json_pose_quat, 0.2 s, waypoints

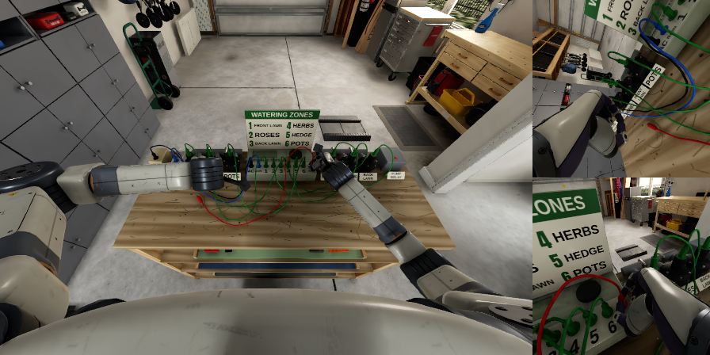R 626 -189 946, 44 47 -76, 74 -67 1, 2, tips 18 35 106, 19 60 108, 7 45 62, -10 44 55, -22 42 51. L 475 216 1028, 0 50 -87, -100 0 0, 0, tips 17 -40 106, 19 -52 107, 7 -44 68, -10 -41 61, -22 -40 55. Base. Head 0 53. Camera 122 1 1518, 60 0 -80, 0 -100 0
{"right": {"position": [0.626, -0.189, 0.946], "rotation": [0.134, -0.857, -0.385, -0.316], "gripper": 0.002, "thumb": [0.018, 0.035, 0.106], "index": [0.019, 0.060, 0.108], "middle": [0.007, 0.045, 0.062], "ring": [-0.010, 0.044, 0.055], "little": [-0.022, 0.042, 0.051]}, "left": {"position": [0.475, 0.216, 1.028], "rotation": [0.182, -0.683, 0.684, 0.182], "gripper": 0.000, "thumb": [0.017, -0.040, 0.106], "index": [0.019, -0.052, 0.107], "middle": [0.007, -0.044, 0.068], "ring": [-0.010, -0.041, 0.061], "little": [-0.022, -0.040, 0.055]}, "base": [0.000, 0.000, 0.000], "head": [-0.001, 0.926]}

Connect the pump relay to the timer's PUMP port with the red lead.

{"right": {"position": [0.627, -0.189, 0.943], "rotation": [0.135, -0.858, -0.384, -0.313], "gripper": 0.000, "thumb": [0.018, 0.039, 0.104], "index": [0.019, 0.056, 0.106], "middle": [0.007, 0.045, 0.063]}, "left": {"position": [0.476, 0.215, 1.027], "rotation": [0.183, -0.682, 0.684, 0.182], "thumb": [0.017, -0.041, 0.105], "index": [0.019, -0.050, 0.107], "ring": [-0.010, -0.041, 0.060], "little": [-0.021, -0.040, 0.055]}}
